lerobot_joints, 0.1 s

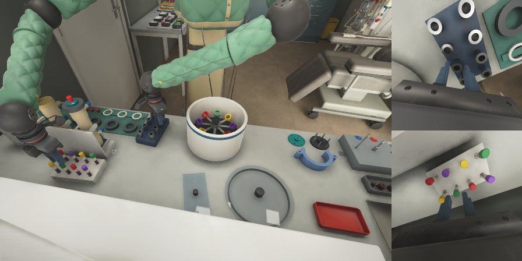R joints 35 65 -51 83 -109 75 -144, 718 -661 880, 0 1 -100, 40 92 1, 26. L joints 76 -10 -121 91 73 -63 -131, 482 -315 832, 0 0 -100, -86 -51 0, 32. Torso joints 882. Base. Camera 1141 -199 1429, -69 7 -72, 9 100 1
{"right_j1.pos": 35.0, "right_j2.pos": 65.4, "right_j3.pos": -50.9, "right_j4.pos": 82.6, "right_j5.pos": -108.7, "right_j6.pos": 74.6, "right_j7.pos": -144.3, "right_grip.pos": 24, "left_j1.pos": 76.0, "left_j2.pos": -9.9, "left_j3.pos": -121.0, "left_j4.pos": 90.6, "left_j5.pos": 73.5, "left_j6.pos": -62.6, "left_j7.pos": -130.7, "left_grip.pos": 29, "t1.pos": 881.9, "forward.pos": 0.0, "left.pos": 0.0, "turn_left.pos": 0.0}

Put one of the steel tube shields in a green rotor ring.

{"right_j1.pos": 35.0, "right_j2.pos": 65.4, "right_j3.pos": -50.9, "right_j4.pos": 82.6, "right_j5.pos": -108.7, "right_j6.pos": 74.6, "right_j7.pos": -144.3, "right_grip.pos": 24, "left_j1.pos": 76.0, "left_j2.pos": -10.0, "left_j3.pos": -121.0, "left_j4.pos": 90.6, "left_j5.pos": 73.5, "left_j6.pos": -62.6, "left_j7.pos": -130.7, "left_grip.pos": 0, "t1.pos": 881.9, "forward.pos": 0.0, "left.pos": -0.1, "turn_left.pos": 0.0}
